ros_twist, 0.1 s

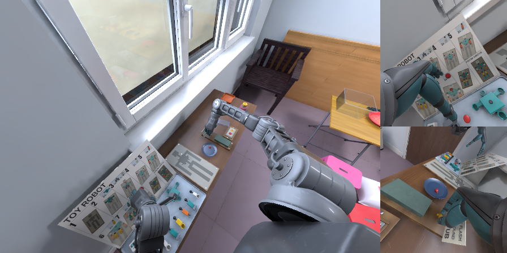R 374 -570 33, 0 0 -100, 0 100 0, 2, tips 15 35 125, 16 59 125, 7 44 67, -10 42 60. L 389 -17 179, 0 0 -100, -100 0 0, 96, tips 15 12 123, 21 -106 124, 4 -106 125, -13 -107 122. Base. Camera 202 -61 812, 34 -49 -80, -82 -57 0

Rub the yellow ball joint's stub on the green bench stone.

right_twist: {linear: {x: 0.002, y: -0.005, z: -0.007}, angular: {x: 0.00, y: 0.00, z: 0.00}}
right_gripper: {position: 0.000}
right_thumb: {thumb_x: 0.000, thumb_y: 0.000, thumb_z: 0.000}
right_index: {index_x: 0.000, index_y: 0.000, index_z: 0.000}
right_middle: {middle_x: 0.000, middle_y: 0.000, middle_z: 0.000}
right_ring: {ring_x: 0.000, ring_y: 0.000, ring_z: 0.000}
left_twist: {linear: {x: 0.000, y: 0.000, z: 0.000}, angular: {x: 0.00, y: 0.00, z: 0.00}}
left_gripper: {position: 0.096}
left_thumb: {thumb_x: 0.000, thumb_y: 0.000, thumb_z: 0.000}
left_index: {index_x: 0.000, index_y: 0.000, index_z: 0.000}
left_middle: {middle_x: 0.000, middle_y: 0.000, middle_z: 0.000}
left_ring: {ring_x: 0.000, ring_y: 0.000, ring_z: 0.000}
cmd_vel: {linear: {x: 0.000, y: 0.000}, angular: {z: 0.00}}
